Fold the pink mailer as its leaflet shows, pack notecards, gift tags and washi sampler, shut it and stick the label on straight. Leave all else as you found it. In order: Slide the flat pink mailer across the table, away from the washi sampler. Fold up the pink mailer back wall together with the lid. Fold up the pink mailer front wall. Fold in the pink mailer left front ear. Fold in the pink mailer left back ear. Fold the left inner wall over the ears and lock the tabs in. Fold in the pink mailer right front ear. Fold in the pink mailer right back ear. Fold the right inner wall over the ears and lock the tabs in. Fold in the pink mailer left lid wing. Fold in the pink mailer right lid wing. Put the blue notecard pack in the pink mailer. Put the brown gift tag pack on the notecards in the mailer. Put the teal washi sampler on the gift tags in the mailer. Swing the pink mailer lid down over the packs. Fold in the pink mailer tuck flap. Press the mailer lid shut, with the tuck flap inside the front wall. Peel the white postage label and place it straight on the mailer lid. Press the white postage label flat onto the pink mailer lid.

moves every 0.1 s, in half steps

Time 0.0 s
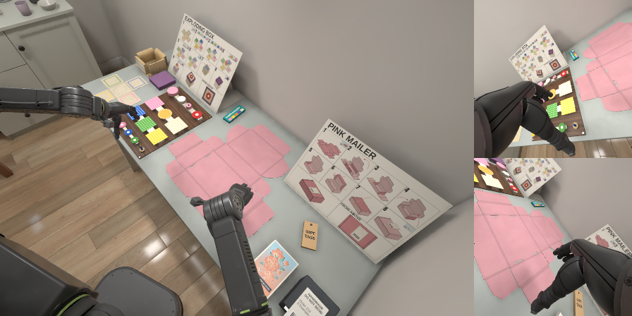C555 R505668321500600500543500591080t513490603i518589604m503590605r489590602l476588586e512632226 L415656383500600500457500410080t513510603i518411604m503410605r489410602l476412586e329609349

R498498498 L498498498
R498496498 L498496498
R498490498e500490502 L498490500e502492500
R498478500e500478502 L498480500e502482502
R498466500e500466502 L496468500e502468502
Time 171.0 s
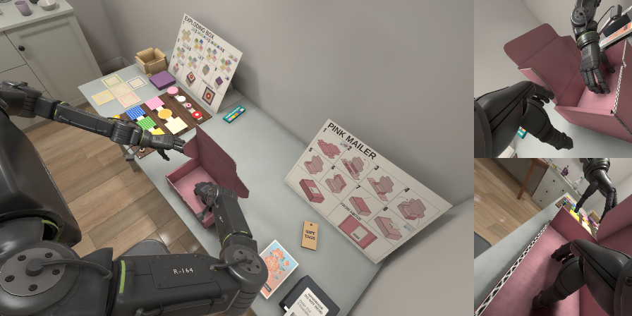C555 R478710342499600502438498578073t513495604i518580606m504581605r489583602l477582589e505625264 L453688376541591503409541494074t513504604i518417605m504417606r490417602l477418589e345632383

Rt499503501 L531484460497460516500
Ri500502500 L536486466497456510500
L544486473500454504500
Rt499503500i500501500 L549490481500454502500i501497499
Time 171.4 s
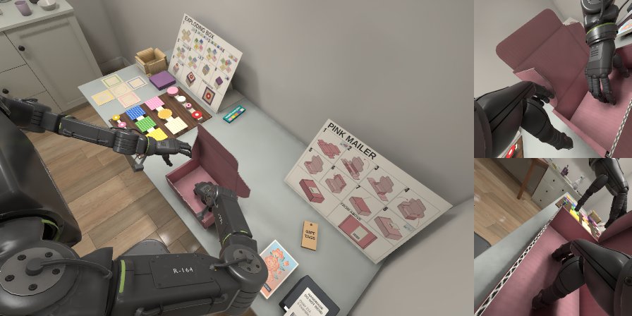C555 R478710342499600502438498578074t513495605i518582606m504581605r489583602l477582589e505625264 L458686371533594510411534471074t513504604i519417605m504417606r490417602l477418589e350642375

Rt500504501 L555492487500456502500i500497499
Rt500507501i500498500m500500501 L558498496500460504500
Rt500506501 L558498502498466506500i499496499
Rt500505501i500499500m500501501 L542500505498478504500
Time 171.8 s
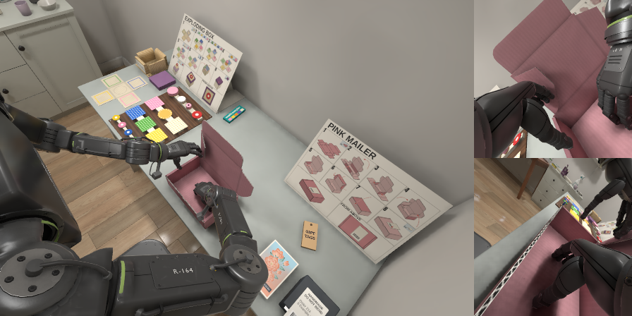C555 R478710342499600502438498579073t513495605i518581606m504581605r489583602l477582589e505625264 L467685370527595517419532451074t513504604i519418605m504417606r490417602l477418589e361651364

Rt500504501
Rt500503501i500501500 L508500501
Li500497499
Rt499502500
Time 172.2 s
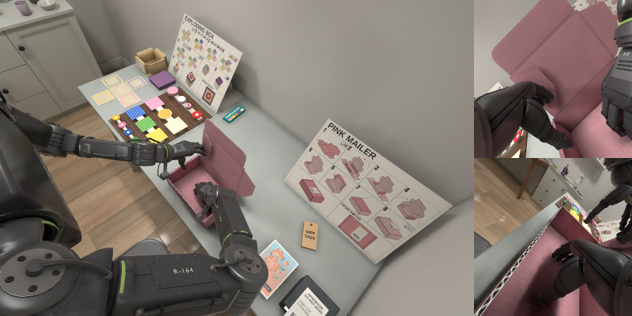C555 R478710342499600502438498578073t513495605i518581606m504581605r489583602l477582589e505625264 L469685370526595517421531446074t513504604i518417605m503418606r490417602l477418589e365653362

Rt500504500i500499500 Li499497499m500498499
Rt500508501i500498500m500500501 L504500502t500505499i499495499m500492499r500495500l500495497
Rt500507501 L506500504t500507499i499493499m500489499r500494500l500494497
Rt500506501i500499500 L499500492500500502500i500492498m500488499r500494500
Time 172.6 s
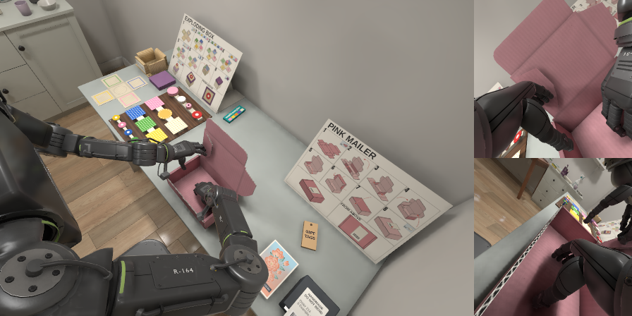C555 R478710342499600502438498579073t513495604i518580606m504582605r489583602l477582589e505625264 L469685370526595517421531447080t513508604i517415605m503414605r490413602l477416588e365653362

Rt500504501i500501500 L482500465498500506500i500491497m500491499
Rm500500501 L466500442493506510500i500492497m500493499
Rt499503501 L458500429491516515500e478498501
L452500433489526519500i501499499m500502500
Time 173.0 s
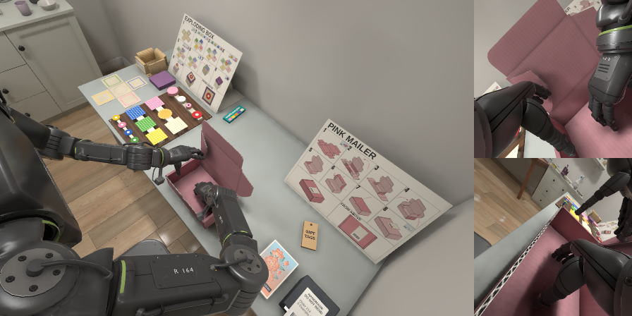C555 R478710342499600501438498579073t513495605i518581606m504581605r489583602l477582589e505625264 L465685363522596514419526448080t513511603i517406602m503405604r490410602l477412586e362653360

Ri500501500m500501501 L444498440489534521500i501501500m500505501
Rt500502500 L445498456491530519500i501504502m500505501
Rt500503500 L457500475493518514500i500504502
Rt500505501i500499500m500500501 L475502490495504508500
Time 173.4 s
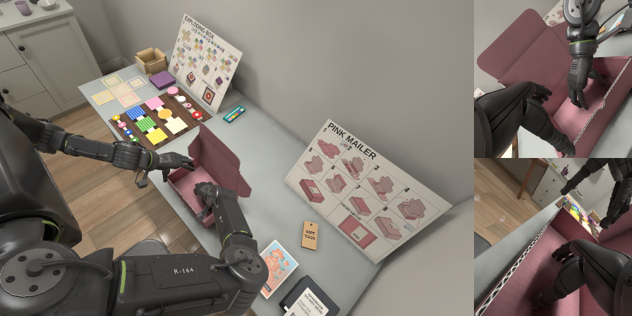C555 R478710342499600502438498579074t513495604i518582606m504581605r489583602l477582589e505625264 L457685354514599506409515461080t513511603i518408603m503410605r490410602l477412586e357651365

L486504499498496504500
R500492496502500502500t500504501 L490502501498492504500
R500450498506500506500m500501501e519474483 L490502501500492502500
R502410498513500511500t500502500i500501500 L490502501500492502500
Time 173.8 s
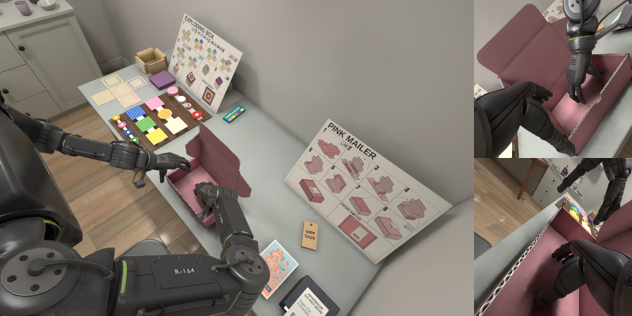C555 R479708342498600502438497579071t513498605i518581606m504582605r489583602l477582589e506624263 L455685355511599505410512457080t513511603i518411604m503410605r490410602l477412586e356651364

R505382492523496517500t500498500i500502500 L488502499500492502500
R509386479529494524500 L486502499500492502500
R514412475527494524500 L488500499500492502500
R513450481
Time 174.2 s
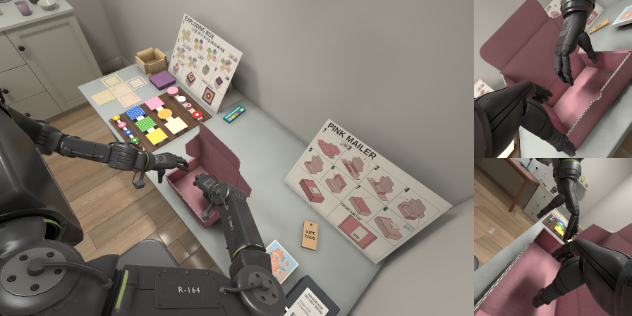C555 R480690340487598516438480576074t513496605i518583606m504582606r489583602l477582589e510619252 L453686355510599506412511453080t513511603i518411604m503410605r490410602l477412586e355651363

R506480492509498509500
hold
R498500500
hold
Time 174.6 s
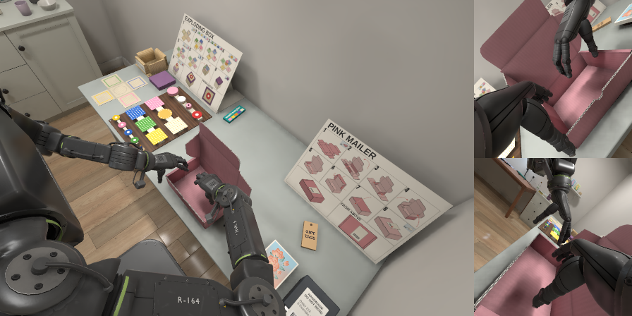C555 R481687340483597519438475574074t513496605i518583606m504582606r489583602l477582589e510620249 L453686355509599506413511452080t513511603i518411604m503410605r490410602l477412586e355651362

hold
R503486492506500504500 L496498498
R509476485511500509500 L496500498
R526466466521502515500 L506502498498514502500
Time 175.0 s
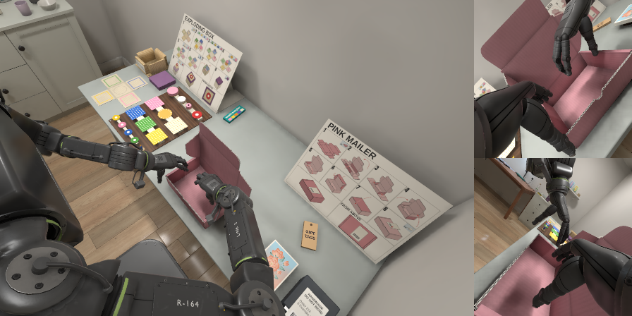C555 R481686339481596522439471574074t513496605i518583606m504582606r489583602l477582589e509620246 L452686355510599506413511452080t513511603i518411604m503410605r490410602l477412586e355651362

R543466447529504522500 L522506497498528502500
R563472430534506526500 L536510498498540504500
R575482419536508526500 L542514497498546504500
R584494413533514524500 L544518497498548506500
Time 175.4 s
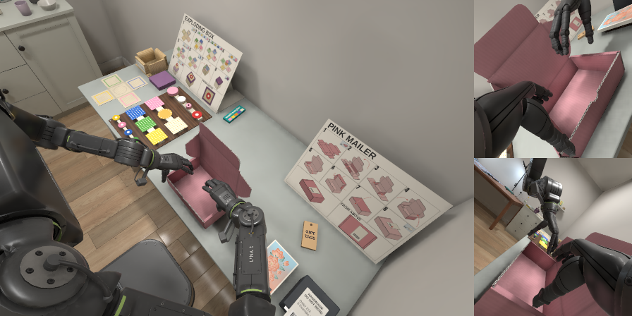C555 R490680329470587538446451569074t513496605i518583606m504582606r489583602l477582589e505623233 L457687354508600503405509470080t513511603i518411604m503410605r490410602l477412586e359649368

R590504412529522520500 L546522499498548506500
R591516422521532513500 L548528499498546506500
R590526436517538509500 L550536499500546506500
R579534461514542507500 L548554501500546506500
